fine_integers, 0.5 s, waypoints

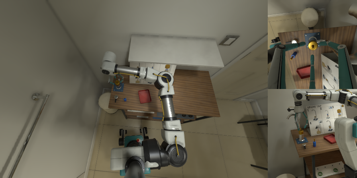R 611 122 136, 0 0 -100, 72 -69 0, 60, tips 0 -36 199, 31 18 199, -32 18 200. Camera 157 -7 946, 41 -3 -91, -7 -100 0
61061,12197,13641,-28874,-12295,-29,5979,0,-3623,19948,3125,1810,19916,-3156,1839,19953

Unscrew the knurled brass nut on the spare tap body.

61304,12161,9252,-29743,-9920,26,5961,0,-3657,19941,3148,1830,19908,-3169,1837,19947
